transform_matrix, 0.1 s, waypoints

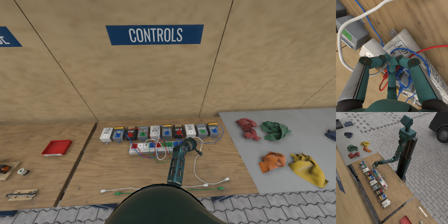R 517 -241 76, 52 -20 -83, -9 96 -28, 3, tips 0 -13 151, 1 1 146, -13 8 152. Base. Camera 109 -12 876, 69 -11 -72, -16 -99 0
matrix: -0.852 -0.086 0.517 0.517 -0.216 0.956 -0.197 -0.241 -0.477 -0.280 -0.833 0.076; gripper: 0.003; thumb: 0.000 -0.013 0.151; index: 0.001 0.001 0.146; middle: -0.013 0.008 0.152
base: 0.000 0.000 0.000

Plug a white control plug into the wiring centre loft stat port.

matrix: -0.855 -0.089 0.511 0.524 -0.217 0.956 -0.196 -0.240 -0.471 -0.278 -0.837 0.070; gripper: 0.002; thumb: -0.001 0.004 0.141; index: -0.010 -0.005 0.138; middle: 0.010 -0.006 0.136
